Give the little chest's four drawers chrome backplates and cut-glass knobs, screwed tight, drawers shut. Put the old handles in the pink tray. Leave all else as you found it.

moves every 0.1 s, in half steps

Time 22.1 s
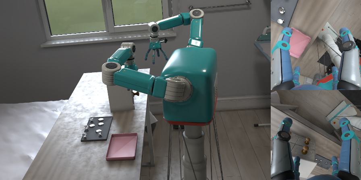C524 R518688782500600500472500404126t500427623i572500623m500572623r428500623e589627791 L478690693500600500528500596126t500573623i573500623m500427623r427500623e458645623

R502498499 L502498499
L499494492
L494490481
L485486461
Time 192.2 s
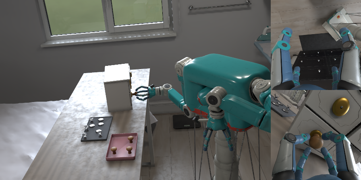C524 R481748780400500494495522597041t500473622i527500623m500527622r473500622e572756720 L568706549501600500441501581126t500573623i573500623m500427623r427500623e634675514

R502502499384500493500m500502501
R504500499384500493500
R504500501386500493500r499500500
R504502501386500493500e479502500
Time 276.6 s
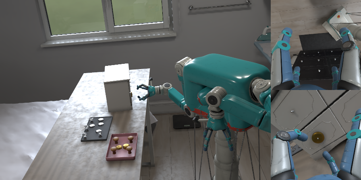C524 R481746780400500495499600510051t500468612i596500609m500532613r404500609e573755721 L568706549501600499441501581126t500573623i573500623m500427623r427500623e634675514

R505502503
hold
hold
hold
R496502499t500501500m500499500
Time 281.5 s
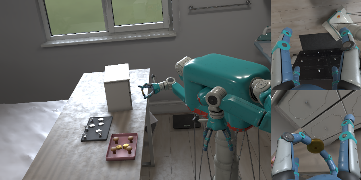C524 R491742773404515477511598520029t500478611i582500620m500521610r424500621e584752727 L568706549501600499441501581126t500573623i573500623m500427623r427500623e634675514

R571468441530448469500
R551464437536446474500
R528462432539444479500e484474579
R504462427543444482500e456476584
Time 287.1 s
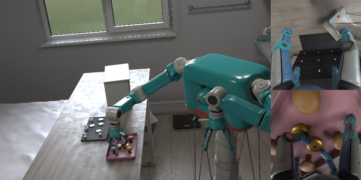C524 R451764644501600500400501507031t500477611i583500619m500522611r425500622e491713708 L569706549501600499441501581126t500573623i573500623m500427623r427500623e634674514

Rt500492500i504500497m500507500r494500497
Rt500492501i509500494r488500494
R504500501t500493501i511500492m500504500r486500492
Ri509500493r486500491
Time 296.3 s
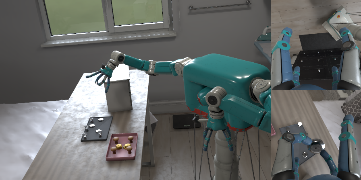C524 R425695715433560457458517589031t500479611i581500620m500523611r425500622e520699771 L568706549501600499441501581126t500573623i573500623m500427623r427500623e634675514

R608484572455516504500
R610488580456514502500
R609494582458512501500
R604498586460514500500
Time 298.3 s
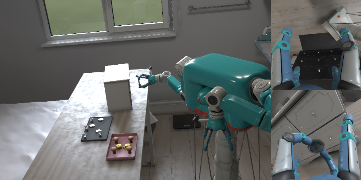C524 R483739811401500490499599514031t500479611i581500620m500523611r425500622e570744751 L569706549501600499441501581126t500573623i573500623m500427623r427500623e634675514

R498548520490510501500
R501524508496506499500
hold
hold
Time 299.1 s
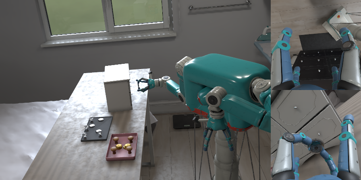C524 R481746814400500495500599510031t500479611i581500620m500523611r425500622e567745751 L569706549501600499441501581126t500573623i573500623m500427623r427500623e634675514

R471502507500496500500
R467502509
R471504507498498501500
R478502503
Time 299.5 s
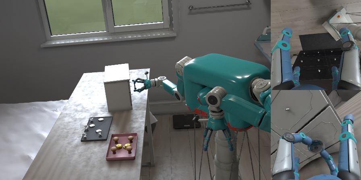C524 R474747816400500492499600510031t500479611i581500620m500523611r425500622e561742754 L569706549501600499441501581126t500573623i573500623m500427623r427500623e634675514

R485500501
R491500499
R491500499
R493500498
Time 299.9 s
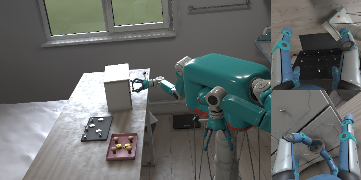C524 R470747816400500492499600510031t500479611i581500620m500523611r425500622e559742755 L569706549501600499441501581126t500573623i573500623m500427623r427500623e634675514

R497500499
hold
hold
R499500498t500512493m500480487
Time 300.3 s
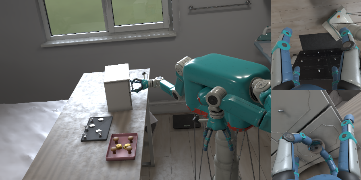C524 R469747816400500492499600510031t500479611i581500620m500523611r425500622e558742755 L569706549501600499441501581126t500573623i573500623m500427623r427500623e634675514

R496500499t500509495m500484491
R493500498t500507496m500487493
R493498498t500506497m500489494
R496500499t500505497m500491495
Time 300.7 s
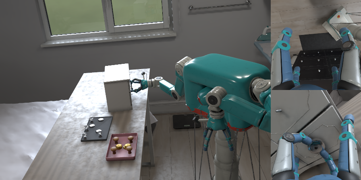C524 R468747816400500492499600510031t500479611i581500620m500523611r424500621e557741755 L569706549501600499441501581126t500573623i573500623m500427623r427500623e634675514

R496500499t500503499i502500498m500494497r501500501
Rt500501499i501500500m500498499r501500500
Rt500499500m500501500r501500500
Rt500498500m500502500
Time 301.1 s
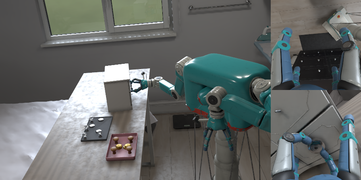C524 R468747816400500491499600510032t500478611i581500620m500524611r423500621e557741756 L569706549501600499441501581126t500573623i573500623m500427623r427500623e634675514

Rt500497500m500503500
Rt500495500i499500500m500504500r501500501
Rt500494500i507500495m500505500r490500496
Rt500495500i509500494r489500495
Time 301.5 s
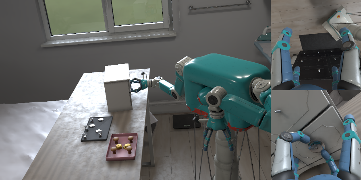C524 R468747816400500491499600510041t500473611i581500619m500528611r422500620e557741756 L569706549501600499441501581126t500573623i573500623m500427623r427500623e634675514

R499500496i513500491m500502500r485500491
R501500497i509500493r489500492
Rt500496502m500503502r487500489
R511500501t500497502i503500497m500504502r494500495
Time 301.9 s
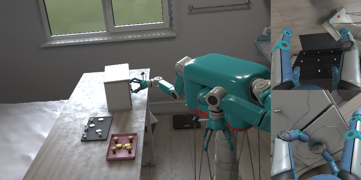C524 R467747815400500492499600510046t500470611i593500612m500530611r406500610e557741756 L569706549501600499441501581126t500573623i573500623m500427623r427500623e634675514

R521500501i503500497m500504503r498500498
R540496502500502500500m500503501
R553492502500504500500m500501500
R556490503
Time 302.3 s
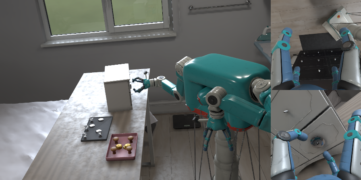C524 R474746816400500494500600510052t500468613i592500612m500533614r404500608e562743754 L569706549501600499441501581126t500573623i573500623m500427623r427500623e634675514

R547490502501502502500m500499500
R530494501
hold
hold
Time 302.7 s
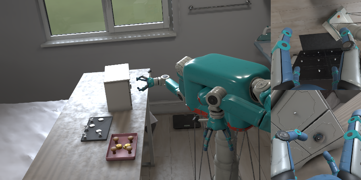C524 R480744816400500495499599510052t500468613i592500612m500533613r404500608e566743753 L569706549501600499441501581126t500573623i573500623m500427623r427500623e634675514

R502502499
hold
hold
hold
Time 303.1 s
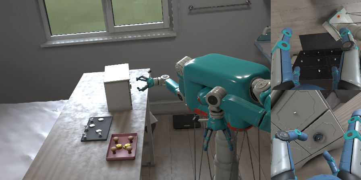C524 R480744816400500495499599510052t500468613i592500612m500533613r404500608e566743753 L569706549501600499441501581126t500573623i573500623m500427623r427500623e634675514

hold
hold
hold
Rt500499500i503500497m500501500
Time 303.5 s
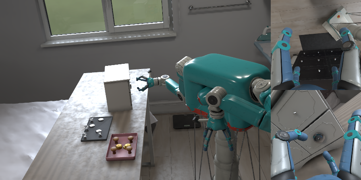C524 R480744816400500495499599510052t500468613i592500612m500533613r404500608e566743753 L569706549501600499441501581126t500573623i573500623m500427623r427500623e634675514

Rt500494504i499500500m500506504r504500503
Rt500483510i492500505m500519510r511500509
Rt500471511i485500509m500531511r519500513
Rt500467506i484500508m500530506r520500512
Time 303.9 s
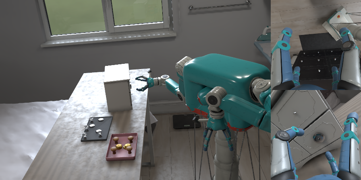C524 R480744816400500495499599510073t500457620i586500617m500543620r409500613e566743753 L569706549501600499441501581126t500573623i573500623m500427623r427500623e634675514

Rt500478501i490500504m500524500
Rt500487499i496500501
Rt500495499i501500499
Ri503500498
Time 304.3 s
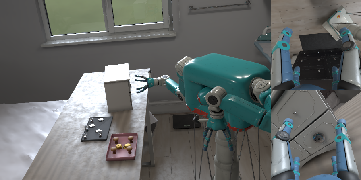C524 R480744816400500495499599510126t500428624i569500626m500572623r426500623e566743753 L569706549501600499441501581126t500573623i573500623m500427623r427500623e634675514

Ri504500497m500501500
Ri504500497
Ri504500497
Ri504500497
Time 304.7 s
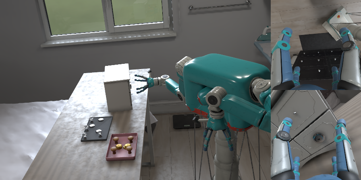C524 R480744816400500495499599510126t500427623i569500626m500573623r426500623e566743753 L569706549501600499441501581126t500573623i573500623m500427623r427500623e634675514

Ri504500497
Ri504500497
R503498497t500505500i499500497m500494500r506500500
R508488487502496499500
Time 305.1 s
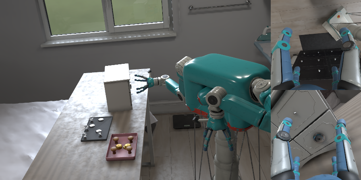C524 R480744816400500495499599510126t500428623i569500626m500573623r427500623e566743753 L569706549501600499441501581126t500573623i573500623m500427623r427500623e634675514

R514474472503492497500t500505500r505500500
R523454453507486496500t500504500m500496500r505500500
R529436434511480496500t500503500i498500499m500495500r505500500
R532424418513474496500t500503500i496500500m500495500r505500500e522502495
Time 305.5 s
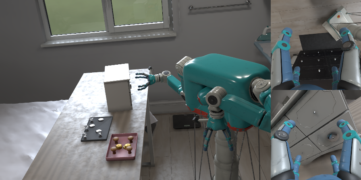C524 R483736808401503487501599514118t500434623i567500624m500566623r434500623e573744751 L568706549501600499441501581126t500573623i573500623m500427623r427500623e634675514

R533418407515472493500t500503500i496500500m500495500r505500500e520498502
R529418402517470493500i496500500m500495500r505500500e516490510
R524422398521466493500t500507500i496500500m500495500r505500500e508486518
R518430393525466492500t500503500i496500500m500495500r505500500
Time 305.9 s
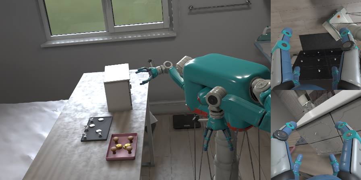C524 R489717784407513464502596529107t500439624i561500624m500559623r441500623e582742752 L569706549501600499441501581126t500573623i573500623m500427623r427500623e634675514

R510440387527464491500t500507500i496500500m500495500r505500500
R500454382531462492500t500501500i496500500m500495500r505500500
R488470380537462490500t500506500i492500500m500495500r505500500
R474490380541464491500i496500500m500495500r505500500e432480543
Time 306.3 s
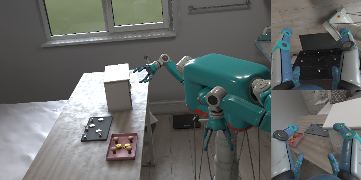C524 R488707758422531446498586551096t500444624i556500623m500553623r447500623e583737759 L569706549501600499441501581126t500573623i573500623m500427623r427500623e634675514

R464510381544466492500t500507500i492500500m500495500r505500500e414482540
R453530387546468493500t500507500i496500500m500495500r505500500e402482536
R447544395548472493500i496500500m500495500r505500500e391478533
R443554401548474493500t500501500i496500500m500495500r505500500e378476525
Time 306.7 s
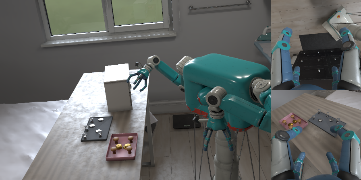C524 R477714733438555444488564576083t500452624i550500623m500548623r452500623e569733766 L569706549501600499441501581126t500573623i573500623m500427623r427500623e634675514

R440562406548476493500t500504500i496500500m500495500r505500500
R436568412548476493500t500501500i496500500m500495500r505500500
R432570415548478493500t500506500i495500500m500495500r505500500
R429570416548478491500i495500500m500495500r505500500
